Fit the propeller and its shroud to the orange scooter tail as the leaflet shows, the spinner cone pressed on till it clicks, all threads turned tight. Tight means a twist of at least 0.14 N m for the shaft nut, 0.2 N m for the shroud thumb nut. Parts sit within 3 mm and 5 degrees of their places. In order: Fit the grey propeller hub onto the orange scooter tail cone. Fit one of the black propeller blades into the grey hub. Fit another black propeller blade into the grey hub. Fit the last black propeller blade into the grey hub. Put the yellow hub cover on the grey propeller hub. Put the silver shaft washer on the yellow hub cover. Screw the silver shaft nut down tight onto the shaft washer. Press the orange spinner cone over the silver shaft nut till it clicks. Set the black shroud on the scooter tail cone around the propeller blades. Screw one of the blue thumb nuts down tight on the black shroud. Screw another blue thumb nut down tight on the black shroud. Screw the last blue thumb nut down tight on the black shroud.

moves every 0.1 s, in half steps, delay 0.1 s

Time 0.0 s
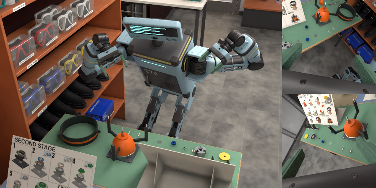C534 R467725644543553427410537475110e416763708 L586718642427563473459491591110e670735694

hold
R500496500 L500496500
R501484502e490478511 L501486502e500484506
R501472502e485458521 L501474502e501468512
R501460502498500501500e487448522 L501462502498500501500e503458510
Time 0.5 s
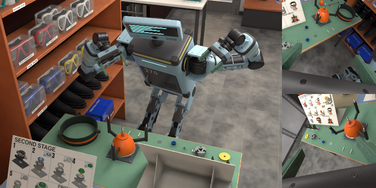C534 R467722644543553427410537474110e415760709 L586715643427562473459491591110e670734694

R501450502e491440519 L501452502e503452503
R501444502e493436514 L502446501e504448499
R501450502e495442514 L502452501e504452501
R500456500e498450515 L500458500e505458503
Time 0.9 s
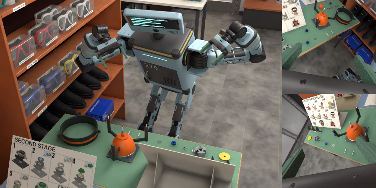C534 R468710645542553426410536474110e413747713 L586704643427562473459492591110e671723695

R500462500498500501500e500454516 L500462500499500502500e505460505
R501456502e501450518 L501458502e507456504
R502454501e501446518 L501456502e507450504
R502456501e503446518 L501456502e507450502
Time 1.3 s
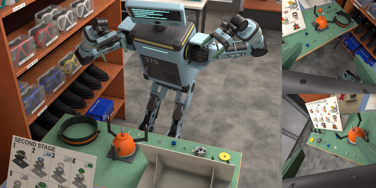C534 R468700645542552426410535474110e413736717 L586695643426561472459492591110e672714696

R501460502e503450520 L501458502e509454502
R501458502e504450522 L502460501e509454504
R500460500e506450523 L502462499e509454504
R500462500e507452525 L500462500498500501500e511452501
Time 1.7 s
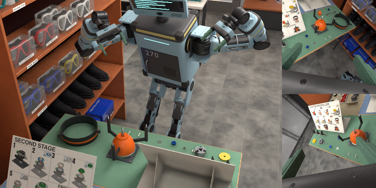C534 R468691645542552426410535474110e413724721 L587686644426561472459492591110e673703696

R498464501e510452528 L500462500e513450501
R498470499e513452532 L498466499502500499500e512448499
R497480495e513458534 L497476495e514450498
R496498493504500499500e509474527 L496490493501500498500e510462497
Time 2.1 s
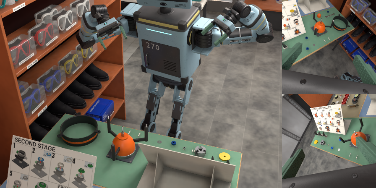C534 R468683645542552426410535474110e416713727 L586678644426561473460492591110e676692696

R496508493 L496500493501500498500e501480498
R497512495
hold
hold
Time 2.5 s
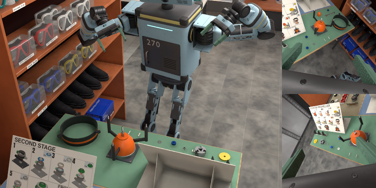C534 R467686644543554427411537474110e417711730 L586678642427563474460491591110e677687695

hold
B502501500
B509505500
B521512500
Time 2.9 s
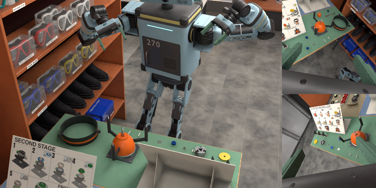C534 R467685644543553427410536474110e417711730 L586677642427562473459492591110e677687695

L500502492502500499500 B534519500
R501502487502500499500 B544525500
B548528501
B548527501
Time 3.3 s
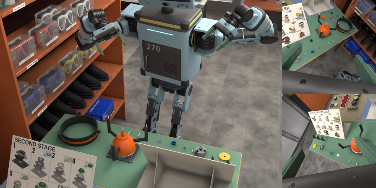C534 R466685625543554427411537474110e416711715 L585678623427563473459491591110e676687680

B544524500
B536520500
B524514500
B510506500
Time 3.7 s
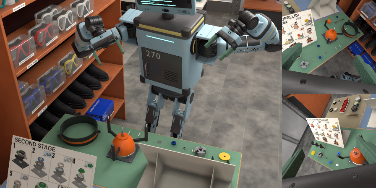C534 R466685603543554427411537474110e415710692 L584678602427563474459491591110e675687658

hold
hold
hold
hold
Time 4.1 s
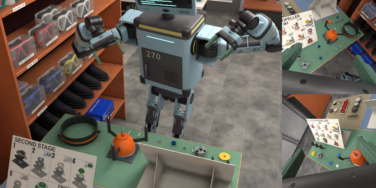C534 R466684604543553427411536474110e415710689 L585677603427563473459491591110e675687655

hold
hold
hold
hold
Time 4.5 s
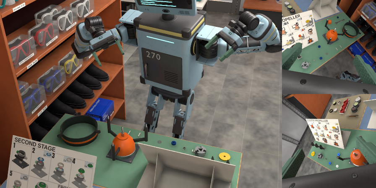C534 R466685603543554427411537474110e415710689 L584677601427563473459491591110e675687655

hold
hold
E491503
E477508
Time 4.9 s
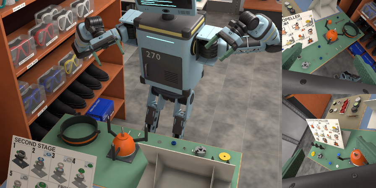C534 R466685603543554427411537474110e415710689 L584677601427563473459491591110e675687655

E469511
E475509
hold
hold
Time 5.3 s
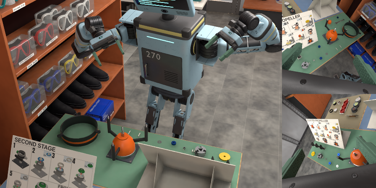C534 R466684603543554427411537474110e415710689 L584677602427563473459491591110e675687655

hold
hold
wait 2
R483498494503502503500
R461500488505506507500
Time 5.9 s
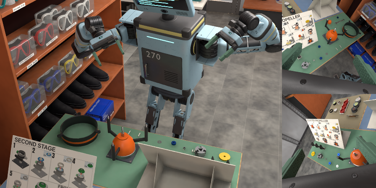C534 R465684603543554427410536475110e415710689 L585677602427563473459491591110e675687655

R435514479506510510500
R415534472509512512500
R406552469512514513500
R406564471513516516500
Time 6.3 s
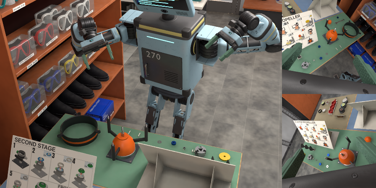C534 R450689598533561428406531483110e414708690 L585677602427563473459491591110e675687655

R414578474513516516500
R421586476512516514500
R428592477510514515500
R433594479510514515500
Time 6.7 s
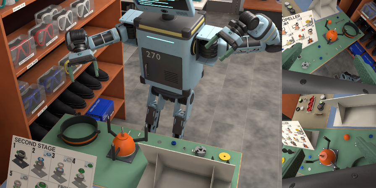C534 R432707592517571432402520497110e413710692 L585677602427563473459491591110e675687655

R441600483510514513500
R448602484509512512500
R454606486508510510500
R456606487506510510500
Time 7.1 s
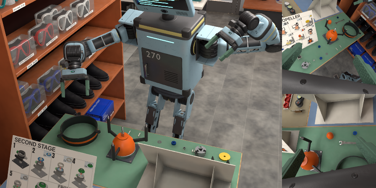C534 R419730588504577436401511507110e414716694 L585677602427563473459491591110e675687655

R461608488506510510500
R465606488506508509500
R468604491505506507500
R474592493505506507500
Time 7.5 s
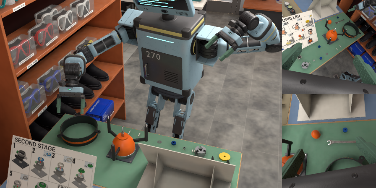C534 R411753585495580440401503514110e416724694 L585677602427563473459491591110e675687655

R483568496
R490544497501502504500
R494522500
hold
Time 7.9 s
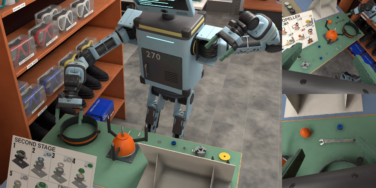C534 R407767585491581442401500516110e419729693 L584677602427563473459491591110e675687655

hold
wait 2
L496500500501502502500
L489500500502504506500
L482498499504504509500
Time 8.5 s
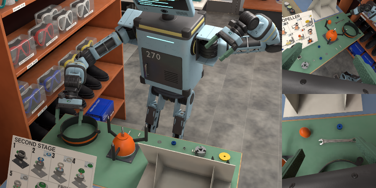C534 R407767585490581442401500516110e419730693 L584677602426562474460491591110e675687654

L475498497505506513500
L469498497507508517500e498504486
L462496496508510520500e498500484
L457492496509510522500e496502478
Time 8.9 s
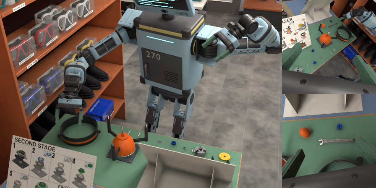C534 R407767585490581442401500516110e419730693 L579677601420556480465483592110e675688651

L454492493512510525500e495508472
L451492490515508531500e494512470
L450488488516506535500e492510469
L448488484520504533500e490506465
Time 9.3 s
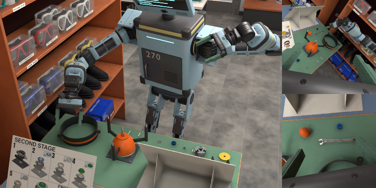C534 R407767585490581442401500516110e419730693 L568675599409540490477469592110e674689645

L448492478522502534500
L449494471525498535500
R499498498 L450498462529494536500
L452506455530490533500
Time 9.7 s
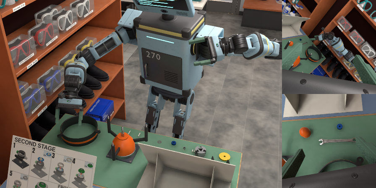C534 R407767585490581442401500516110e419730693 L557674594401516496488450586110e672691637

L455518447533484530500
L456532440538480524500
L459548435540476519500
L461568434540472514500
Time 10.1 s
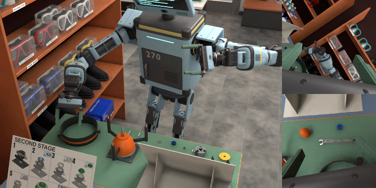C534 R407767585490581442401500516110e419730693 L546678583401496486494428569110e667695627

L464590437542470507500
L468608442542468498500
L474628450543468489500
L481648464544468480500
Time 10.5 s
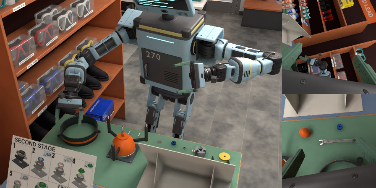C534 R407767585490581442401500516110e419730693 L538697569407498463486410540110e662699617

L489656478541468473500e467516461
L499652492537470468500e464514463
L507640501531472464500e464512463
L516638513527474461500e462512464
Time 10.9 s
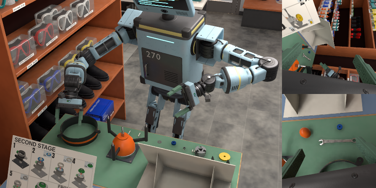C534 R407767585490581442401500516110e419729693 L536729564420528446464407506110e655703609

L523622519520478459500e462508466
L533610523517480457500e462506470
L542606530516482453500e462506470
L550594534514486454500e464504474
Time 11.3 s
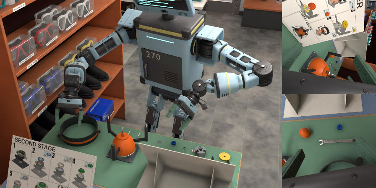C534 R407767585490581442401500516110e419729693 L541757568444559442438423483110e647705601

L555582534512488454500e466502475
L558566533507490454500e467500477
L559554530506492455500e468500479
L559544528504494457500e469500482
